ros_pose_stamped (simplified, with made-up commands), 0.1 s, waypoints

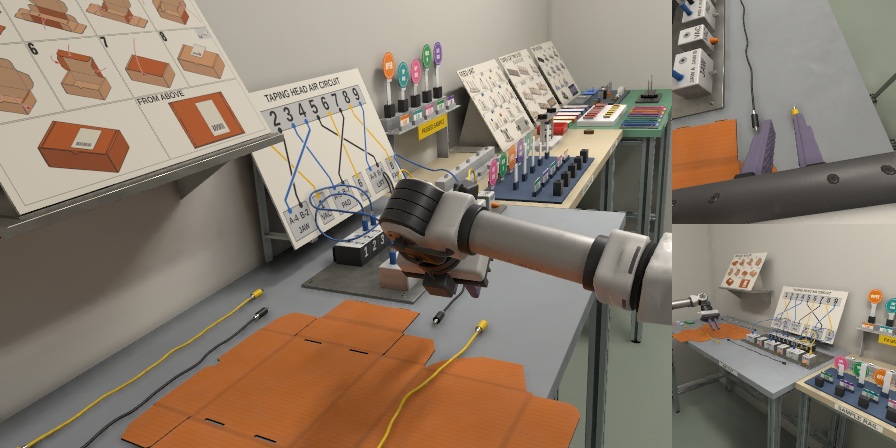R 690 164 86, 1 -71 -70, -100 -1 -1, 22. Base. Camera 405 953 458, 50 -81 -30, -86 -50 -9
pose: {position: {x: 0.6904, y: 0.1639, z: 0.0855}, orientation: {x: 0.655, y: -0.650, z: 0.277, w: 0.270}}
gripper: {position: 0.0223}
base: {forward: 0.0000, left: 0.0000, turn_left: 0.000}

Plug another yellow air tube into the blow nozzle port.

pose: {position: {x: 0.6817, y: 0.1768, z: 0.0727}, orientation: {x: 0.654, y: -0.651, z: 0.276, w: 0.270}}
base: {forward: -0.0003, left: -0.0005, turn_left: 0.000}
